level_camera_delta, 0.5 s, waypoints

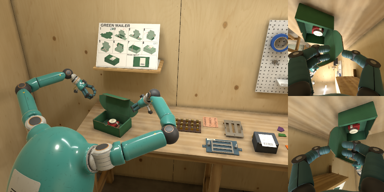R -58 857 1441, -44 69 58, -76 5 -64, 26, tips 0 -22 130, 12 21 130, -12 21 131. L -359 854 1611, 73 68 -6, 12 -4 99, 26, tips 0 22 130, 12 -21 130, -12 -21 130. Base. Camera 1863, -1 47 88, 100 2 0

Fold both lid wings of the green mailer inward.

R487526538506479504501t500500500i500500501m500500499 L539528511503522494501t500501499i500500500m500500500 B500500500
